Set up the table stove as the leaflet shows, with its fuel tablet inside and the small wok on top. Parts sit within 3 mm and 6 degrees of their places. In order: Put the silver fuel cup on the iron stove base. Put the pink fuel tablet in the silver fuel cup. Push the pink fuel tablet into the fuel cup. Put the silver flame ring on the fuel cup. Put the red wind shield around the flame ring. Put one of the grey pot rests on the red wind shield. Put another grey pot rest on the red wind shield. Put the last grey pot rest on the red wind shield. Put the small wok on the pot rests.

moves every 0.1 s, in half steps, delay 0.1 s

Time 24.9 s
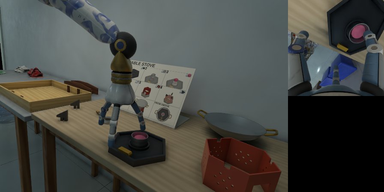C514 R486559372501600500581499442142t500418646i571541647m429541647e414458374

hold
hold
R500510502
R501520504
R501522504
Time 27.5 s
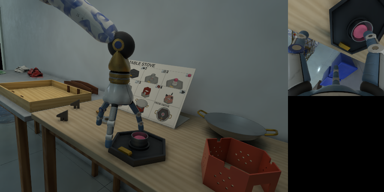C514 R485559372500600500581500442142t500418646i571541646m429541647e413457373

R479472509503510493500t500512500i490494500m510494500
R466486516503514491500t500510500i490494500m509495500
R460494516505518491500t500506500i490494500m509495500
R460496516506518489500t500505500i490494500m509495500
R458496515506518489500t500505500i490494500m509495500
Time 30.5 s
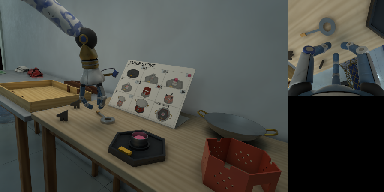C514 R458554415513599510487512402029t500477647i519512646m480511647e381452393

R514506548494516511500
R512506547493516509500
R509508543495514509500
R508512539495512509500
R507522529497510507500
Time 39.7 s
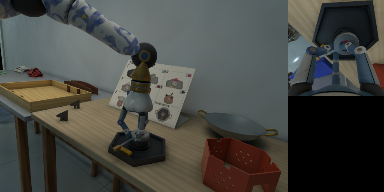C514 R499564374497600499599503485016t500486645i516509646m487507646e426472369

Rt500497500i501501500m498502500
Rt500497500i501501499m498502500
Ri501501499
Rt500498500m498501500
Rt500497501i501500501
Ri500500501m498501501
Rt500498501m498501501
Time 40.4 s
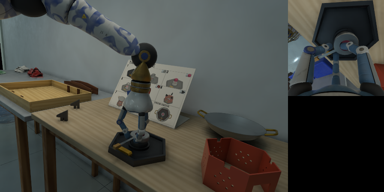C514 R499564374497600499599503485025t500480646i519511646m483510646e426472369

hold
Rt500499500i500500501
R500478500t500495500i504502500m495503500
R498444500t500495500i504502500
R472434492501500496500
R436446480502500489500
R408464472503500483500
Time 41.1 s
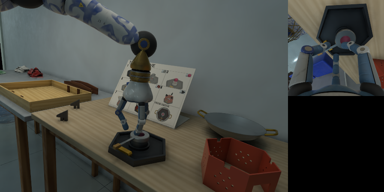C514 R497555374498600499599501485035t500475647i522513646m478513646e422464368

R396478468505500483500
R394488468505500483500
R394490468505500483500
R400490469504500485500
R410492472502500488500
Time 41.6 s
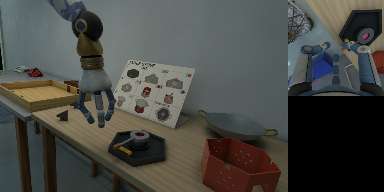C514 R470549366516599505598485485036t500474647i522513646m477513646e397436362

R427494477502500489500
R443496483503500491500
R462498488501500496500
hold
R498500500
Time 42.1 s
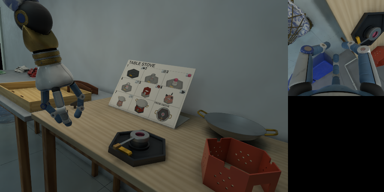C514 R452547360526596508596475485036t500474647i522513646m477513646e382426351

hold
hold
B502498500
B508493500
B516486500
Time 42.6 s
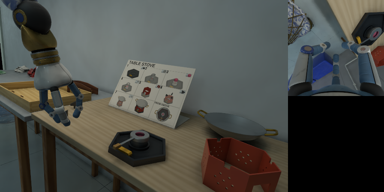C514 R452547360526596508596476484036t500474647i522513646m477513646e382426352

B524479500
B530472500
B535468500
B540464500
R500500500 B543462500
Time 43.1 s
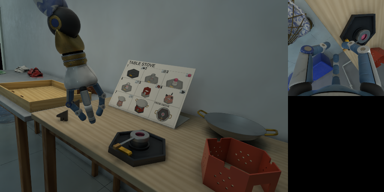C514 R469547369526596508596476484036t500474647i522513646m477513646e399426360

B544461501
B543461500
B541462500
B538466500
B533470500
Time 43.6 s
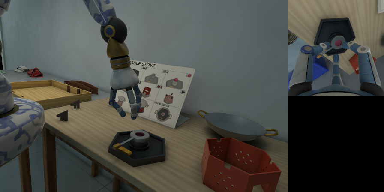C514 R497547383526596508596476485036t500474647i522513646m477513646e427426375

B527476500
B519482500
B511489500
hold
hold
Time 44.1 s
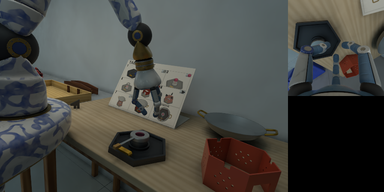C514 R513547391526596508596476485036t500474647i522513646m477513646e443426383

R525492480499502494500
R554486459496506490500
R568482445496508486500
R571482436496508485500
R570486428494508485500
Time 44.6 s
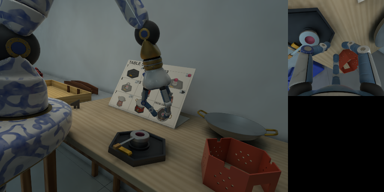C514 R523545384532595505593469482036t500474647i522513646m477513646e446427382

R567490423492508487500
R562494421491510491500
R558500422489510498500
R549510429490508502500
R537520439490506504500
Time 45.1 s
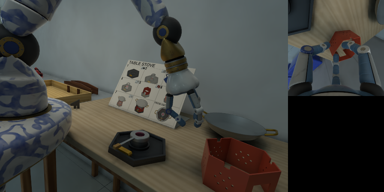C514 R541542363540592495589460477036t500474647i522513646m477513646e457431380

R520532462
R510538484
R503524495
hold
R498500500
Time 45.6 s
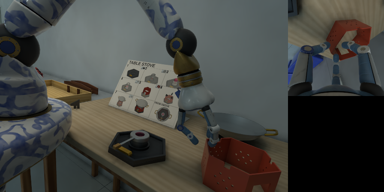C514 R547550353538592490589461476036t500474647i522513646m477513646e467437378

hold
R500502500
R507518505
R515534508
R515542508498500500500
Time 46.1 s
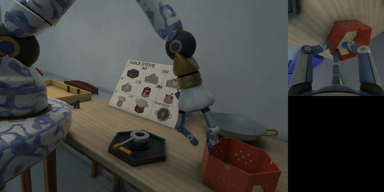C514 R547552354538592490589461476036t500474647i522513646m477513646e468438378

R512540502
R508532501
R506524499
R502514500
hold
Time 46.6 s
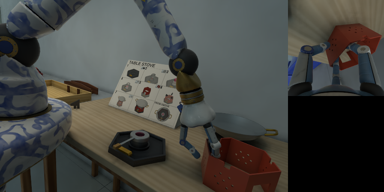C514 R550562354538592489589461476036t500474647i522513646m477513646e475444378

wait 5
Ri501500501
hold
hold
Rt500505500i495497500m504498500
hold
Rt500505500i495497499m504498500
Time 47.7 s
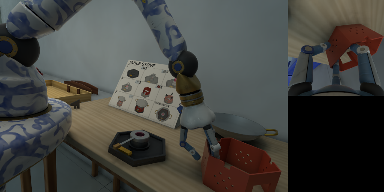C514 R550562354538592490589461476033t500476647i521512647m478513646e475444377

Rt500505500i495497499m504497500
Rt500505500i495497500m504497500
Rt500505500m504498500
Rt500505500i496498500m504498500
Rt500505500i495497500m504498500
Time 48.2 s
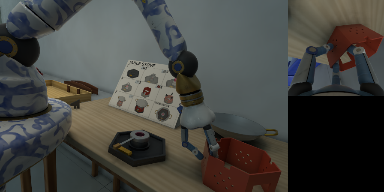C514 R550562354538592489589461476018t500484647i514508647m484509647e475444377

Rt500505500i495497500m504497500
R500498500t500505500i495497500m504497500
Rt500500499i495496499m504497500
Ri494496499m505497500
Rt500500499i494495499m505497499
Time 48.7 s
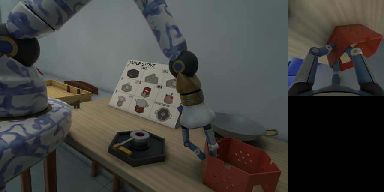C514 R550562354538592489589461476009t500487647i509507648m489507647e475444378

Rm505497499
Rt500501500m505497499
Ri497497498m502499499
Rt500509496i487492492m511493493
Rt500517491i478486483m520488485
Rt500522487i473483477m525485479
hold
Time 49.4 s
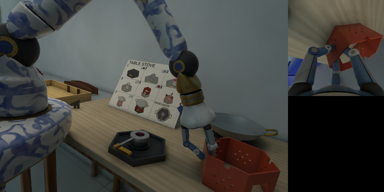C514 R550562354537592490589461476001t500487647i505503647m493504646e475444378

hold
Rm524487481
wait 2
R500464502
R495430509502504500500
R477424532502514502500
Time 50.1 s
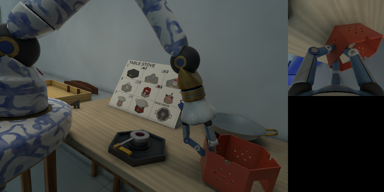C514 R550557355537592490589462476000t500488646i504502646m494503645e474443379

R457436560503524504500
R443452576505532503500
R433466577503536506500
R429474574501536506500
R427476572501538504500
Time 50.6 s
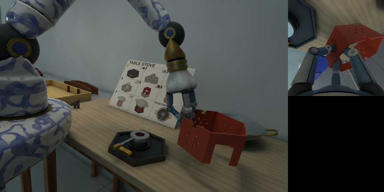C514 R535544372528595485582468452000t500488646i504502646m494503645e457436395

R422480567498538502500e420508571
R421484561496538501500
R418486558494538499500
R417488550493538497500
R416494544493538495500
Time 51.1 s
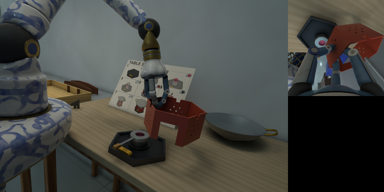C514 R513540388519595475561469427000t500488646i504502646m494503645e435438412

R419502537491536493500
R434522529491528493500
R452544518493520495500
R473554508496512499500
R488548504498506498500
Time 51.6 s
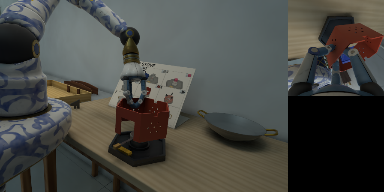C514 R496547396516592465539462416000t500488646i504502646m494503645e417446424

R498526500
R498506500498500500500
hold
R500496500
hold
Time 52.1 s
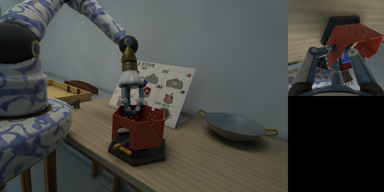C514 R495552396515592465537461416000t500488646i504502646m494503645e418449427

R500496498498500498500
R502504500
R508516501498502500500
R510522498
R506524499498502500500
R500522500
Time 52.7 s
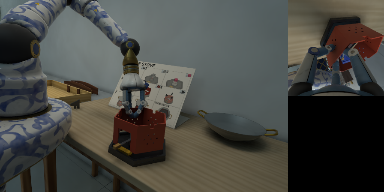C514 R496555396514592464537461415000t500488646i504502646m494503645e421451428

R500520500
R500512500
Ri475486479
R500500498
hold
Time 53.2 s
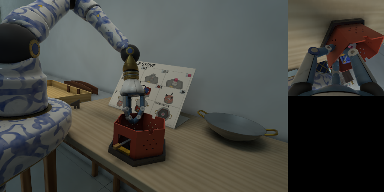C514 R496560396514592464536461415000t500488646i504502646m494502645e423453430

hold
R502500498500500500500t500518490i478488482m521489484
Rt500507495i492496492m508496493
Rt500494499i509506499m492506500
Rt500489501i516509501m486509502
Rt500489501i515509502m487508502
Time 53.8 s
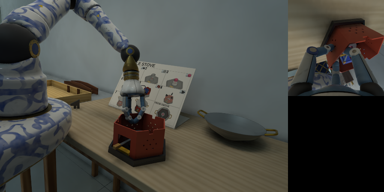C514 R496560396514592464536461415006t500485645i507504644m492504644e424453430

hold
Rt500498500
Ri501501500
hold
Rt500501500
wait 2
R497464509t500494500i505503500m495503500
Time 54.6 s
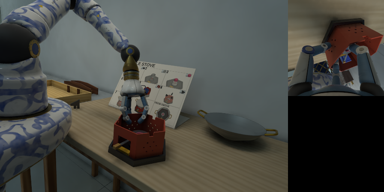C514 R496560396514592464536461415030t500477646i520512647m480511646e424453430

R493432519502498500500
R487432545508490497500
R481448572511480494500
R473472587513474494500
R466492594517472493500
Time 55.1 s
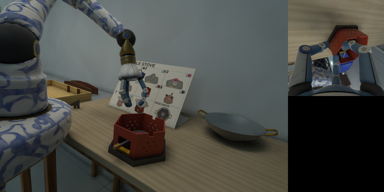C514 R493546408521594472544465417041t500471646i525515647m475514646e412446424

R459502596519470495500e458476466
R452502593522468497500e464476463
R445502590522468499500e473472460
R441502586522470500500
R434502583520470501500
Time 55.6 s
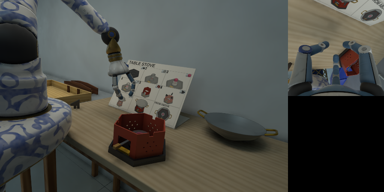C514 R480546434529596497566478428042t500471646i525515647m475514646e401439415

R430504580520470501500
R430504580521472503500
R430502580519472505500
R430502580517474507500
R434504583515476508500
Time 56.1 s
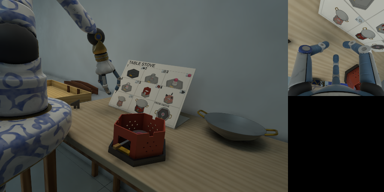C514 R461547457524595521583491445042t500471646i525515647m475514646e399434406

R441504586513480508500
R446504592511482508500
R457504598507486507500
R468504602505492507500
R484506606501496506500
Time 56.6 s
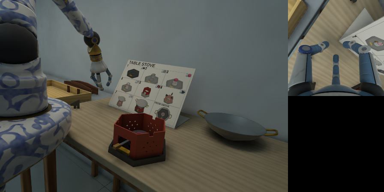C514 R446548483515594532591500459042t500471646i525515647m475514646e400437411

R503504607499500504500
R521504608496504503500e503578572
R535506604494508503500
R548506598492510501500
R559506590492512501500
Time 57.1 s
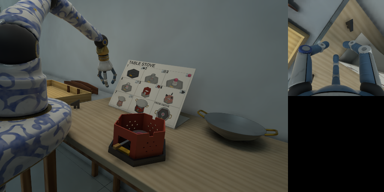C514 R449550512513596526590500455042t500471646i525515647m475514646e400457430

R557514576494510501500
R550524561496508499500
R532536537498506500500
R517542516
R507528505
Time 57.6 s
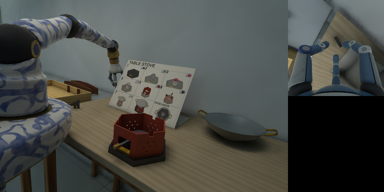C514 R461556528514597519586497449042t500471646i525515647m475514646e416480443

hold
hold
hold
R504514501
R508530501
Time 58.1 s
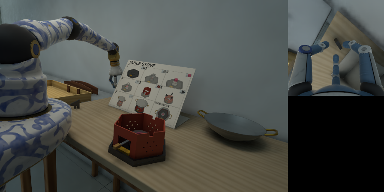C514 R462558528514597520586498449042t500471646i525515647m475514646e417482444

R508534501
R504530501
R502524502
R502518502
R502510502
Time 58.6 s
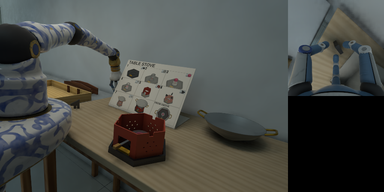C514 R463567529514597520586498449042t500471646i525515647m475514646e419487445

hold
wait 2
Rt500505500i496497500m504498500
hold
Ri496497500m504498500
Rt500505500i495497500m504498500
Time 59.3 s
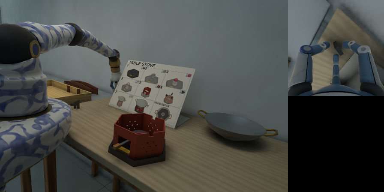C514 R463568529514597520586498449036t500474646i523513647m477513647e420488445

Ri495498500m504498500
Rt500504500i495498500m504498500
Rt500505500i495497500m504497500
Ri495497500m504497500
Rt500505500i495497500m504497500
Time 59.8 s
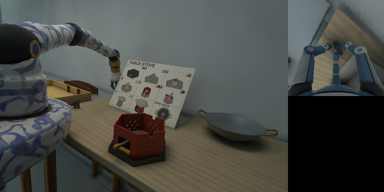C514 R463568529514597520586498448023t500480646i516510647m483510647e420488445

Rt500505500i499499499m505498500
Rt500501500i500500499m505498500
Rt500499500m506498500
Rm506497499
Rm506497499
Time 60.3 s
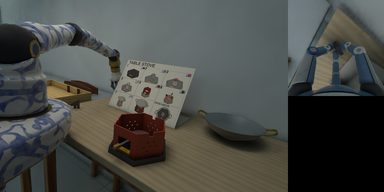C514 R463568529514597520586498448017t500484647i516509647m487507647e420488445

Rt500504499i495497498m505498497
Rt500508497i490495495m508496495
Rt500510496i487493494m511495493
Ri487493493
Ri488493494
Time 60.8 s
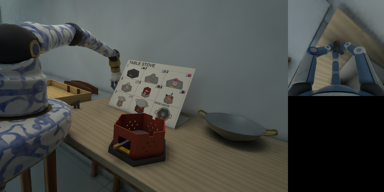C514 R463568529514597520586498448010t500487646i515509647m492502645e420488445

Rm508499496
Rm508500496
Rt500504498i488492494
hold
R498480498
R497446496500498498500
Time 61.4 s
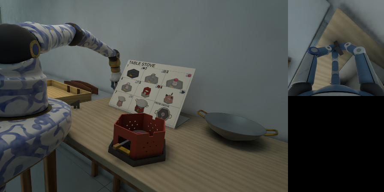C514 R463567529514597520586498448008t500489645i515509647m492501644e420488445

R484430478502498500500e461440484
R462440451506496501500
R444458428510496500500
R437476413511494502500
R442484406509496503500m508501497
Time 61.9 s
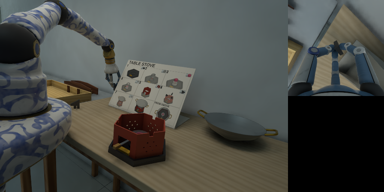C514 R454553517513595527587502452008t500489645i515509647m492501644e406468438

R452486402509498503500
R465486396507500503500
R483484391507504503500
R503484392505508503500m509502496
R524484397503512504500
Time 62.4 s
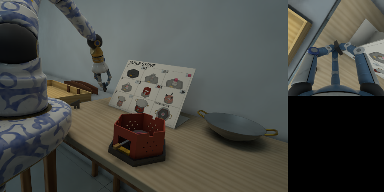C514 R445549489511593536587509452008t500489645i515509647m492501644e400442418

R541484404501518504500e522458446
R557484410498524502500
R568484418496526503500
R577484425494528503500
R584486430494530503500
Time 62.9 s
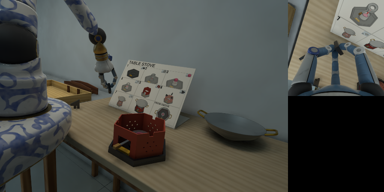C514 R459544465515593534576512436008t500489645i515509647m492501644e408430403

R586486432492532503500
R587486434492532503500
R585488434492532503500
R582488428492532503500i488492493m509503497
R577488425492532503500
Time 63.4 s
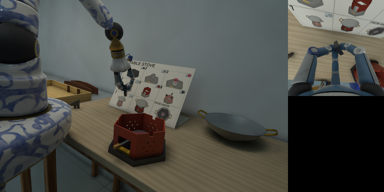C514 R482541446519595524554510416008t500489645i515509647m492501644e413430403

R575486421492532503500
R570486418492534503500e522514523
R563488413493534505500e526514520
R557488412495532505500e531512515
R552486409495532505500e534510513
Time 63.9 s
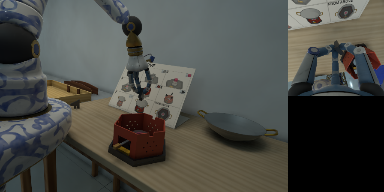C514 R502538423520597512525507403008t500489645i515509647m493501644e421432407

R548486405493532505500
R540492411495530505500
R529502418497526505500
R519516438497520505500
R511534468496512503500
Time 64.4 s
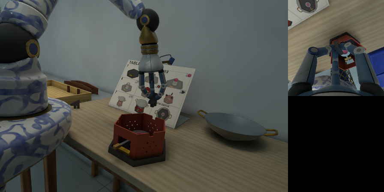C514 R512537399517599503497504400008t500489645i515509647m493502645e431434408

R504534487
hold
hold
hold
hold
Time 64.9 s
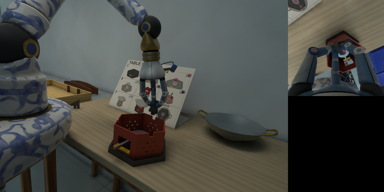C514 R513542396516599501494502400008t500489645i515509647m493502645e436437410

R502510502501504504500t500503499i487491493m509504497
R505522503501506506500
R505526503501504504500
R502524500
R500520498
